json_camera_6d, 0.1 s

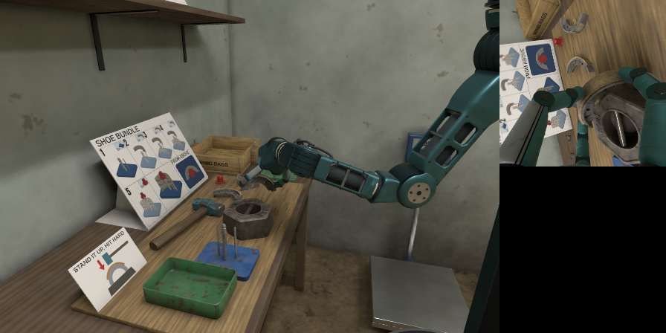R 26 22 963, -39 42 82, 14 91 -40, 71, tips 0 -6 151, 54 31 153, -55 32 153. Base. Camera 501, -2 -94 -35
{"arm": {"position": [0.026, 0.022, 0.963], "rotation": [0.909, 0.046, 0.413, 0.136, 0.906, -0.400], "gripper": 0.071, "thumb": [0.000, -0.006, 0.151], "index": [0.054, 0.031, 0.153], "middle": [-0.055, 0.032, 0.153]}, "base": [0.000, 0.000, 0.000]}

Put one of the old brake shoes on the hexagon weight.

{"arm": {"position": [0.020, 0.023, 0.945], "rotation": [0.869, -0.013, 0.495, 0.159, 0.954, -0.254], "gripper": 0.056, "thumb": [0.000, 0.010, 0.141], "index": [0.034, 0.019, 0.153], "middle": [-0.035, 0.020, 0.153]}, "base": [0.000, 0.000, 0.000]}
